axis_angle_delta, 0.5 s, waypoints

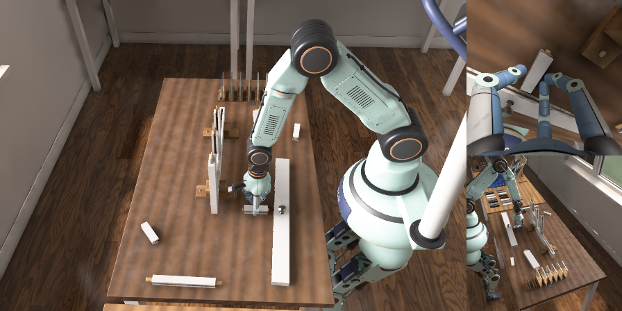R 367 0 28, 0 0 -100, -1 -100 0, 23, tips 0 -41 147, 8 4 147, -8 4 147. Base. Camera 414 805 1097, 2 -69 -72, -100 -3 0

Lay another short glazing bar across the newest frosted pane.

position: 0.0 0.5 -1.0; rotation: 0.02 -1.00 0.02 0.1; gripper: 2.3; thumb: 0.0 0.0 0.0; index: 0.0 0.0 0.0; middle: 0.0 0.0 0.0
